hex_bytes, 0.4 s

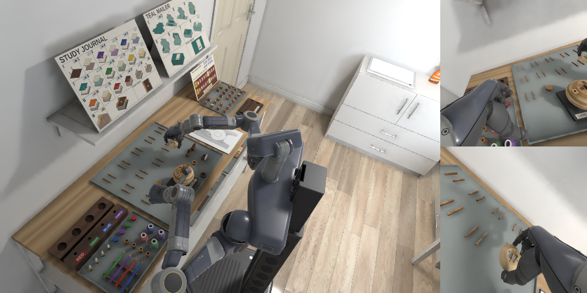R -74 1236 1213, -1 100 1, -92 -2 40, 40, tips 15 7 124, 15 80 125, 6 44 69, -9 41 61, -22 40 56. L -74 1123 784, 11 94 32, 95 0 -32, 59, tips 15 3 124, 15 -97 126, 6 -44 74, -10 -41 66, -21 -40 59. Base. Camera 1321, 11 70 70, 99 -15 0

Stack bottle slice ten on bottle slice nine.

ABC57750181A8056DCBCE80080080080080080080080080080080080080080080080080080080080080062A800800800800800800800800800800800800800800800800800800
